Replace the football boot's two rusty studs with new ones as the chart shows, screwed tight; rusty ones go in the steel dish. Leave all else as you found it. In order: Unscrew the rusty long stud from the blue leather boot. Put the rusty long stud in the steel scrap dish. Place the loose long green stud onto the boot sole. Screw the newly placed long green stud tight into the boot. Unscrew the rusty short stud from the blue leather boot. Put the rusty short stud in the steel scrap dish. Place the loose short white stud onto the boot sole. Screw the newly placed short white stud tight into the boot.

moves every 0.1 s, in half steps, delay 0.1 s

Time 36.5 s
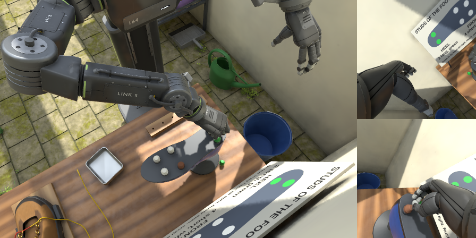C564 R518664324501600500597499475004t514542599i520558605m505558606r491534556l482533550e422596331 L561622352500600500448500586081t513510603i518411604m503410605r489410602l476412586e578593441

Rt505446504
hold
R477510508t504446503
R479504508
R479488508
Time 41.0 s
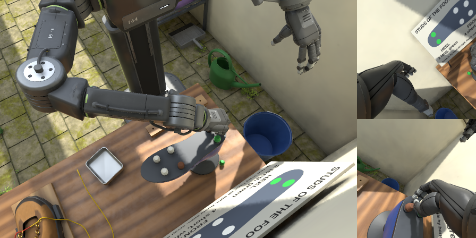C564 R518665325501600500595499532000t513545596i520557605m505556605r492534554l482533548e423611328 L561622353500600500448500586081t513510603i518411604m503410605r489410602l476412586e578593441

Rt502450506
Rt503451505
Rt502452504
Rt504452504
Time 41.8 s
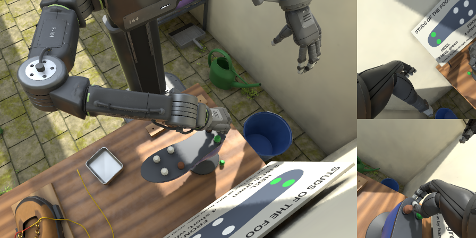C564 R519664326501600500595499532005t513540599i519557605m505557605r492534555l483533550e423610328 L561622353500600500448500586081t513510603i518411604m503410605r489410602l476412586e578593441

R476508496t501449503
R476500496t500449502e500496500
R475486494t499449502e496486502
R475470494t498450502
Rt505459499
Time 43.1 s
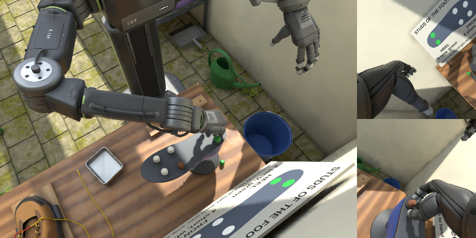C564 R515666325500600500595500532025t513520604i519557605m505557605r492534556l483533550e422610328 L560622352500600500448500586081t513510603i518411604m503410605r489410602l476412586e578593441

hold
R498500502
R498500502500508500500
R498500502500542500500
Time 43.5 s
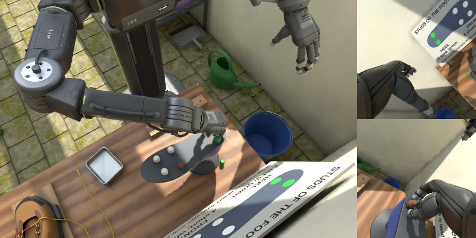C564 R516666325500600500595500532024t512521604i519557605m505557605r492534556l483533550e422610328 L560622352500600500448500586081t513510603i518411604m503410605r489410602l476412586e578593441

R498500502500578500500e495426512
R496498504500602500500
R495498509500606500500e516420521
R495498509500610498500e521470510
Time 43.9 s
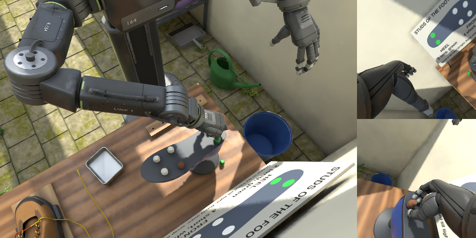C564 R516667325499600500600501496024t512521604i519557605m505557605r492534556l483533550e422600330 L560622352500600500448500586081t513510603i518411604m503410605r489410602l476412586e578593441

R498498504498620498500e537498505
R500496500496632496500
R500496498496640498500e590484522
R495500494498642498500e612464540
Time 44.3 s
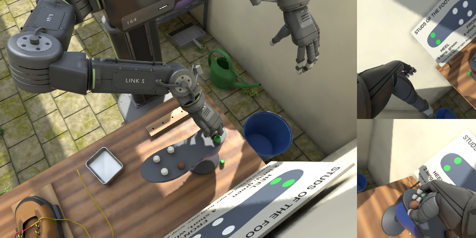C564 R515666327499600501575502434023t512521604i519557605m507556605r492534556l483533550e427596331 L560622353500600500448500586081t513510603i518411604m503410605r489410602l476412586e578593441

R493502493498644500500m498503500e626452559
R496500498498638502500e634446578
R496496504496622502500e622454583
R497494508496598502500e595472570
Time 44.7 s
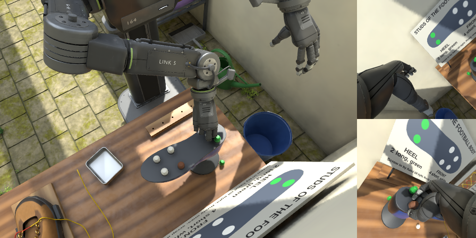C564 R515667325501600501501501400024t512521604i519557605m505558605r492534556l483533550e446589339 L560622352500600501448499586081t513510603i518411604m503410605r489410602l476412586e578593441

R497494508498562502500e558492543
hold
R496500500500510500500
Rt500503500i500498500m500497500
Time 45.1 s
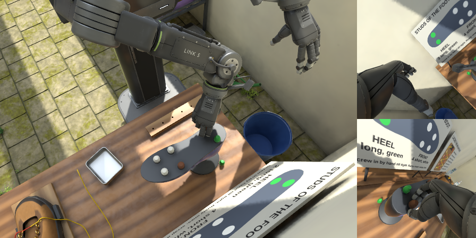C564 R515666326500600500459500409024t512521604i519557605m505558605r492534556l483533550e458585348 L560622353500600500448500586081t513510603i518411604m503410605r489410602l476412586e578593441

Rt500505500i500497500m500496500
Ri500496500m500496500
Rt500504500i500496500m500496500
Rt500504500i500496500m500496500
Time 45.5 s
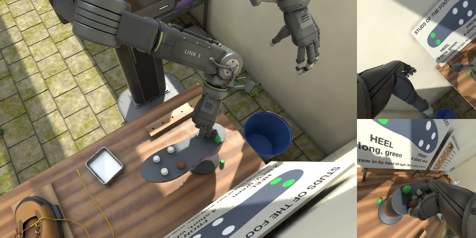C564 R515667326500600500457500410018t512525604i519555605m505555605r492534556l483533550e459585349 L560622352500600500448500586081t513510603i518411604m503410605r489410602l476412586e578593441

Rt500499500i500501500m500496500
Rt500499500m500496500
Rm500495500
Rt501512497i500495499m500496498l500500499
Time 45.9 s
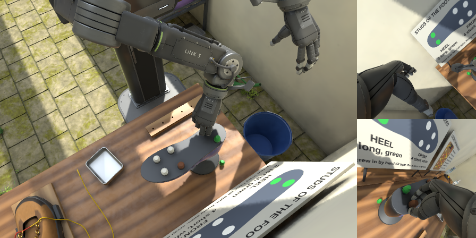C564 R515666326500600500457500409015t512525605i520554605m505551605r492534556l483533550e459585348 L560622352500600500448500586081t513510603i518411604m503410605r489410602l476412586e578593441

Rt503527489i499487496m500490494r500500498l500500498
Rt504530487i498486495m499488493
Rt504530485i498486495m499486492r500500497l501500498
Rt506535480i497482492m499483490l501500498
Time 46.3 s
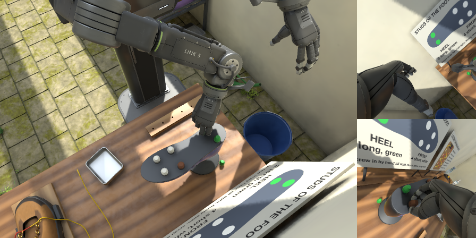C564 R515667326500600500457500409011t512528604i520552605m505550605r492534555l482533549e459585348 L560622352500600500448500586081t513510603i518411604m503410605r489410602l476412586e578593441

R498498498500490500500t507540474i497478490m500482489r500500498
R498498498500476500500t508543469i495475488m500480487r500500498l500500498
R500498496500462500500t509546463i495472485m499478485r500500498l500500498
R500496496500454500500t509547460i497471484m499478484r500500498
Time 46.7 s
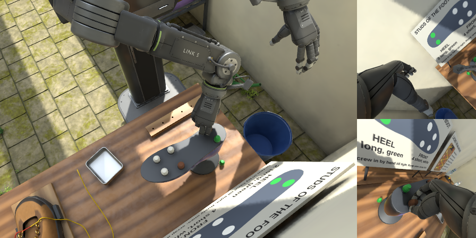C564 R514667327500600500460500408008t513529604i519553605m505547604r492534552l483533547e458585348 L560622353500600500448500586081t513510603i518411604m503410605r489410602l476412586e578593441

R502496496500452498500r500500498l500500498
R501498494500452498500t508546460i495469482m500494497r500500498
R499498492500462498500t509545460i495466479m501513512r500501498l500501498
R497496492500476500500m501516513
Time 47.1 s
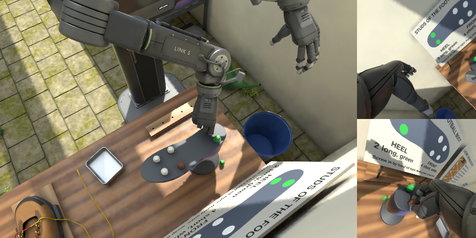C564 R515667327500600500488500401000t513532603i520554605m504528591r492533549l482533544e453583346 L560622353500600500448500586081t513510603i518411604m503410605r489410602l476412586e578593441

hold
Rm501512508r500501499l500501499
hold
hold
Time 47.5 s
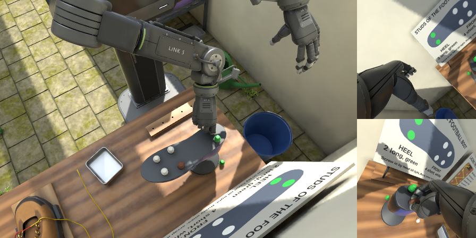C564 R515667327500600500498500400000t515533602i521555605m504531596r492535548l482534543e451582345 L560622353500600500448500586081t513510603i518411604m503410605r489410602l476412586e578593441

R499498490500484500500t507544461i494465478m501512508r499501499l500501500e478518478
R499498490500468500500e463524467
R499498490502456500500e448532459
R499498490502452500500i494464477m501511507r500501500e446526463
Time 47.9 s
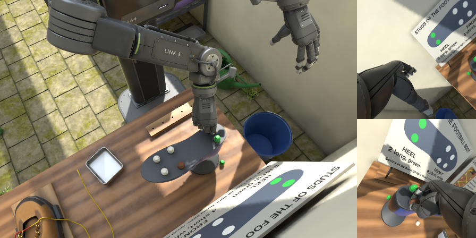C564 R515667327500600499506499400000t515533602i521555605m504531597r491536547l482535543e448584343 L560622353500600500448500586081t513510603i518411604m503410605r489410602l476412586e578593441

R501498490500452500500
R501498490500454500500
R501498490500468500500
hold
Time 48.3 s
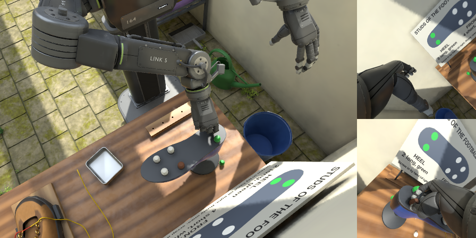C564 R514667327500600500536500407000t514533602i521555605m504532597r491536547l482535543e440587338 L560622353500600500448500586081t513510603i518411604m503410605r489410602l476412586e578593441

R501498492500494500500
hold
hold
R499498490t504538473i494471485m501507505
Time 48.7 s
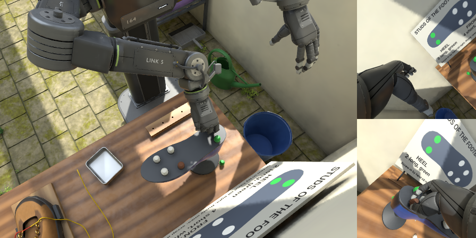C564 R514667327500600500540500408000t514533602i521554605m504532597r491536547l482535543e438588337 L560622353500600500448500586081t513510603i518411604m503410605r489410602l476412586e578593441

R497498490t500515494i498489497m500502502
R497498490t500499500i500501500m500501500
Ri499502500m500502501
Rt500500499i499503500m500504501
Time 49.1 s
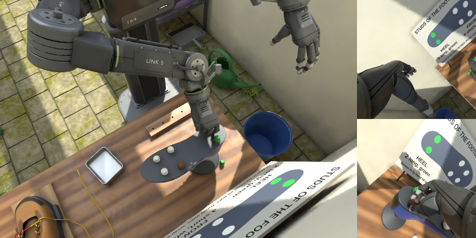C564 R514667326500600500541500409000t513530603i522554605m504531597r491536547l482535543e438588337 L560622353500600500448500586081t513510603i518411604m503410605r489410602l476412586e578593441

Rt500501499i500503500m500504501
Rt500498499i500506500m501512504r500500501l500500501
Rt499495500i499506500m501521506r500500503l500498504
Rt499494500i499504500m501519506r500499503l500499503
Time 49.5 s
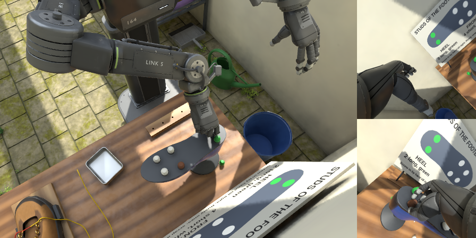C564 R514667325500600500540500408011t514525603i521558605m504538598r491536548l481535543e437588337 L560622352500600500448500586081t513510603i518411604m503410605r489410602l476412586e578593441

Rt499496501i499504500m501519506r500498506l501498504
Ri499504500m501508503l500500503
Rt500500501r500500503l500500501
Ri500505500r500500502l500500501
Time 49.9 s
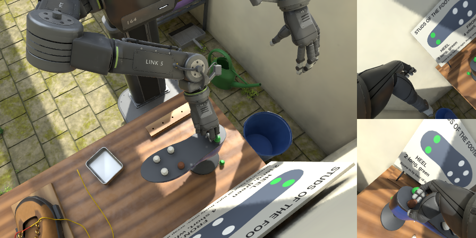C564 R514666326500600500540500408026t513520604i520559605m505558605r492534553l482533548e437588337 L560622352500600500448500586081t513510603i518411604m503410605r489410602l476412586e578593441

R502500502t500501500i500505501m500499500l500500501
R504500502t500506500i501498501m500495500r500499502l501499502
Ri501497501
Ri501496500m500495500
Rt500504500i500494500m500495500
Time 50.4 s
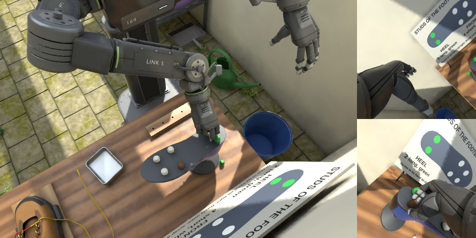C564 R514666326500600500540500408022t513523605i519559605m506556605r492534555l482533549e438588337 L560622352500600500448500586081t513510603i518411604m503410605r489410602l476412586e578593441

Rt500499500i500494500m500495500
Ri500494500m500495500
Ri500494500m500499500
Rt501511497i499495498m499495497r500500499
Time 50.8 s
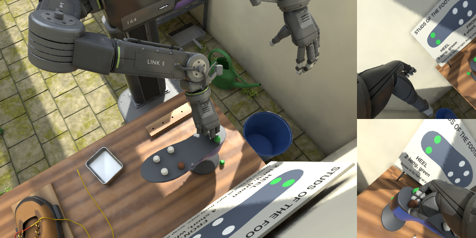C564 R515666326500600500540500408015t512524605i520553606m506550606r492534556l482533550e438588337 L560622352500600500448500586081t513510603i518411604m503410605r489410602l476412586e578593441

Rt503527490i498488495m499488494r500500498l500500498
Rt505538480i496482491m498483490r500500497
Rt507541476i496479490m498480488l501500498
R498498502t507542473i497477488m497478486r500500498l501501498
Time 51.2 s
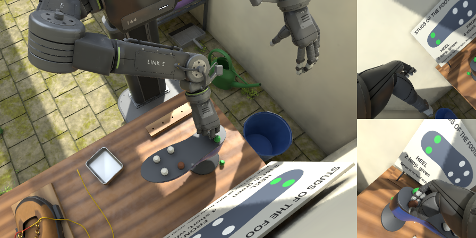C564 R515667326500600500540500408011t512527604i519551605m506550605r492534554l482533548e438588337 L560622352500600500448500586081t513510603i518411604m503410605r489410602l476412586e578593441

Rt507541474m497478486r500500498
Rt509538477i497479490r500500498l500500498
Ri496480490r500500498l500500498
Rt512524483m499483489r500500498
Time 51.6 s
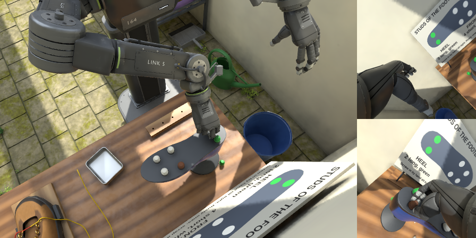C564 R515667325500600500540500408005t504532602i520549605m505549605r492534552l483534546e438588337 L560622352500600500448500586081t513510603i518411604m503410605r489410602l476412586e578593441

R497498508500496500500t514529476i496478487m498481487r500500498l500500498
R497498508500484500500t515531471i495476485m498479484r500500498l500501498
R497496508500468500500m498478484r500501498
R497498508500458500500t515532471i494474485m497474483
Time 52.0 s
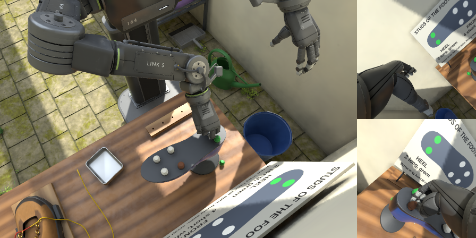C564 R515667325500600500542500409000t505545597i520547604m505546603r492534549l482534544e437588336 L560622352500600500448500586081t513510603i518411604m503410605r489410602l476412586e578593441

R495496509500452500500m497472481l500501499e469504491
R493496509500452500500t509520482i495475485m497470480r500501499e469502493
R495496509500452500500i494473484e471504493
R495498509500466500500t507518483i493472483m498472480
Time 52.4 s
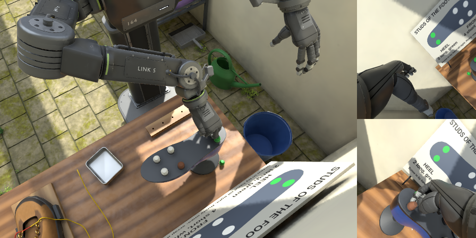C564 R515666325500600500564500423000t513557590i520546605m505547604r492535548l482535543e432588335 L560622352500600500448500586081t513510603i518411604m503410605r489410602l476412586e578593441

Rt505515485m498481485r499501499
Rt505514488m499494498
Rt505513488i492472483m500497501
Rt505513487
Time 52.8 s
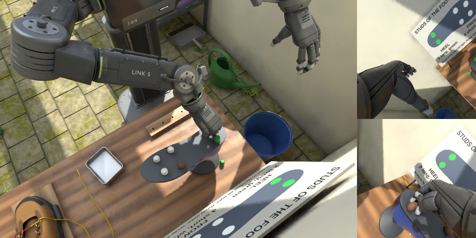C564 R516666325500600499574499433000t514561588i521545605m503525592r491536547l482535542e430589334 L561622352500600500448500586081t513510603i518411604m503410605r489410602l476412586e578593441

Rt506514486i491471482m499495496
R493494507t504510491i492474484m499497498
R491484507t503505497i493477488m499499501
R491470507t502501500i494480490m500502503r500500501l500500501
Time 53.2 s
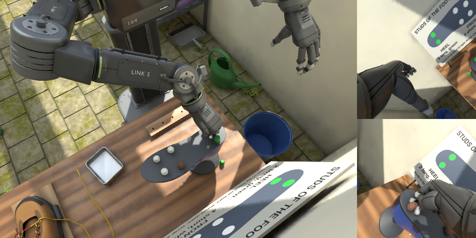C564 R516666325500600500574499433000t515563588i521545605m504525594r491536547l482535542e429589334 L561622352500600500448500586081t513510603i518411604m503410605r489410602l476412586e578593441

R491456507500498500500t500486508i497491495m501513506r500499503
R492460505t499467513i499507499m502524508r500498507l501498504
Rt499461514i500514501m502528508r500499504l501498506
Ri501516502m501524507
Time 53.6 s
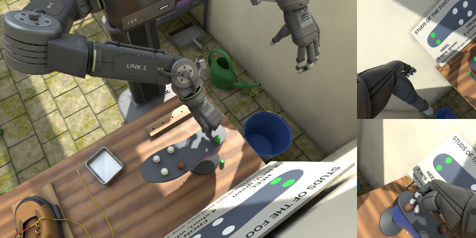C564 R515660326500600500575499434000t514557592i520542603m504533598r491535550l482535544e427586335 L560622353500600500448500586081t513510603i518411604m503410605r489410602l476412586e578593441

Rt498465513i501514503m501524508r500500502
hold
Rl500500501
R496498502i499502500r500500502l500500501
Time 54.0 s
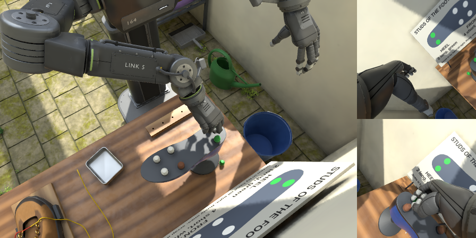C564 R515660325500600500575500434012t513530603i521555605m505555604r491534553l482533549e427586335 L560622352500600500448500586081t513510603i518411604m503410605r489410602l476412586e578593441

hold
R498502500
R500514502
R500526504t500502500i500499500m500498500e514510497
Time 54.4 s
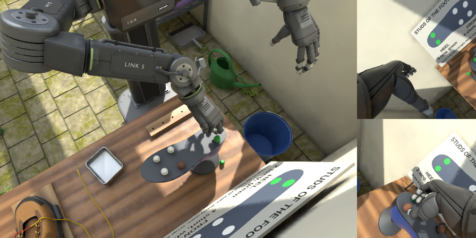C564 R515660326500600500575500434024t513521605i520557605m505558605r491534555l482533550e427586335 L560622352500600500448500586081t513510603i518411604m503410605r489410602l476412586e578593441

R500530504t500507499i500498500
R498528502t500502500i500499500
R498522502
R496518500t500501500i500498500m500499501
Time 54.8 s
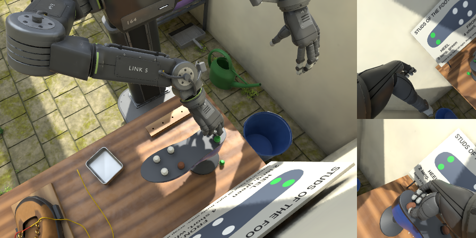C564 R515664326500600500575500434019t513524604i520556605m505556605r491534555l482533550e429587335 L560622352500600500448500586081t513510603i518411604m503410605r489410602l476412586e578593441

R498510498500494500500t500504500i500495500m500497501
R498506498500486500500t500504500
R498504498502474500500t500505499i500499500m500500499e481524488
R498502500502460502500t501516494i499495498m500495497r500500498l500500498
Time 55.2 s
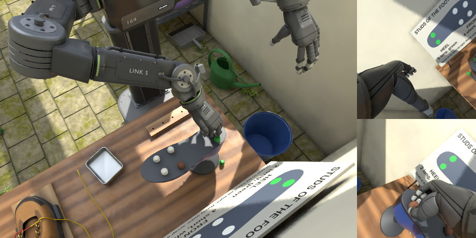C564 R515666326500600499577499436014t513525605i520552605m505551605r491534555l482533550e429589334 L560622352500600500448500586081t513510603i518411604m503410605r489410602l476412586e578593441

R498502500502436502500t503525489i498490496m499491495
R498500500500414500500t502525488i498489495m499490495r500500498l501500498
R500498500500400498500m500489495r500500498l501501498e463576473
R500498500500390498500t501525489i498487495m500488495r500500498e467622467
